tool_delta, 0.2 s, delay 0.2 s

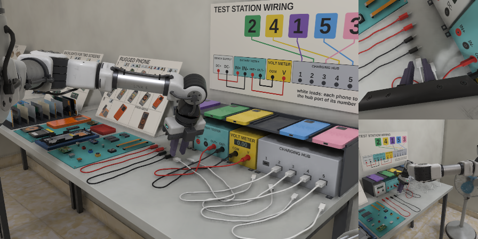R -8 369 959, -20 90 38, 89 1 46, 22. Camera 407, 0 27 96, 100 1 0

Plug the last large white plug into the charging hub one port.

R492500519499496501500
